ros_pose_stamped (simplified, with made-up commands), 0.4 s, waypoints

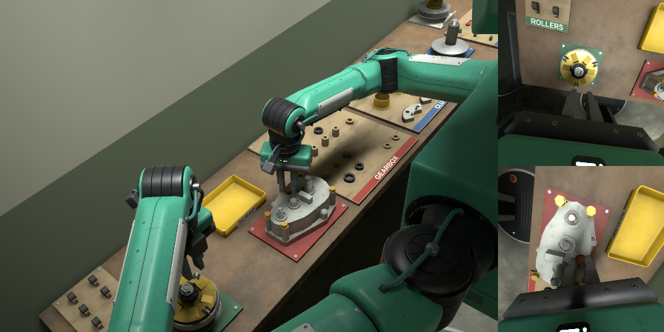R 486 20 78, 1 0 -100, 90 44 1, 17. L 439 359 175, 0 0 -100, -1 -100 0, 19. Base. Camera -32 628 880, 54 -51 -67, -75 -66 -10
right_pose: {position: {x: 0.4863, y: 0.0198, z: 0.0784}, orientation: {x: 0.527, y: 0.850, z: 0.002, w: 0.003}}
right_gripper: {position: 0.0172}
left_pose: {position: {x: 0.4386, y: 0.3594, z: 0.1748}, orientation: {x: 1.000, y: -0.004, z: 0.002, w: 0.001}}
left_gripper: {position: 0.0186}
base: {forward: 0.0000, left: 0.0000, turn_left: 0.000}

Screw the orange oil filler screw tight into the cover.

right_pose: {position: {x: 0.4862, y: 0.0202, z: 0.0792}, orientation: {x: 0.488, y: 0.873, z: 0.000, w: 0.000}}
right_gripper: {position: 0.0307}
left_pose: {position: {x: 0.4386, y: 0.3595, z: 0.1747}, orientation: {x: 1.000, y: -0.004, z: 0.002, w: 0.001}}
base: {forward: 0.0002, left: 0.0001, turn_left: 0.000}
